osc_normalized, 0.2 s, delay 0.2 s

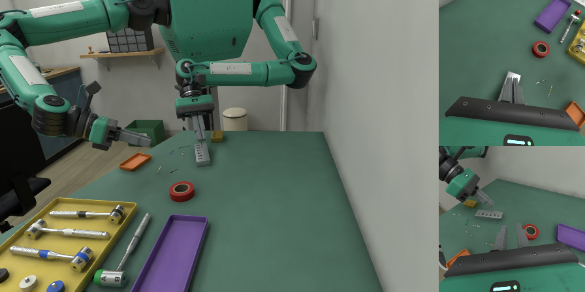R 469 -385 128, 21 86 -46, 97 -14 18, 20. L 421 -217 77, 62 -13 -78, -16 -99 3, 1. Camera 1107 -484 401, -81 38 -44, 46 89 -7

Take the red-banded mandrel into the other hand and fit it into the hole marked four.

[0.000, 0.000, 0.000, 0.000, 0.000, 0.000, 0.63, 0.000, 0.000, 0.000, 0.000, 0.000, 0.000, 1.00]
